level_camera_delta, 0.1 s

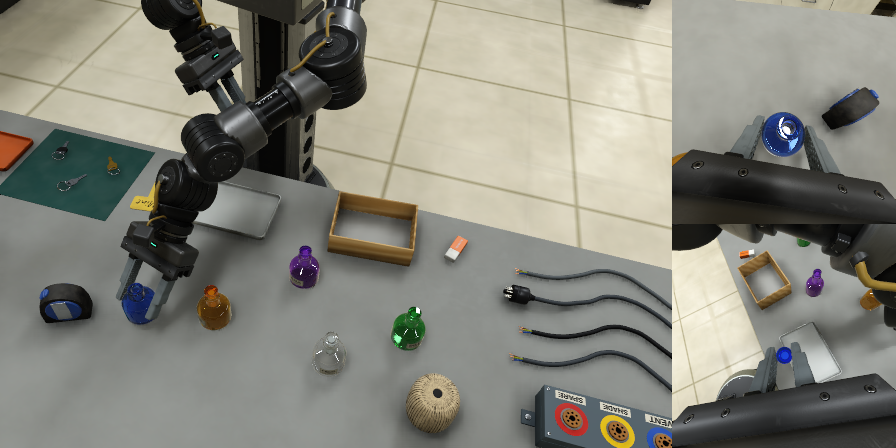R -124 608 781, 51 82 -27, -47 0 -88, 21. L -259 766 480, -36 73 -58, -85 0 53, 54. Camera 1613, 6 75 66, 100 -8 0

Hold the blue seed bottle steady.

R501500501500500500479 L521474528502509499490
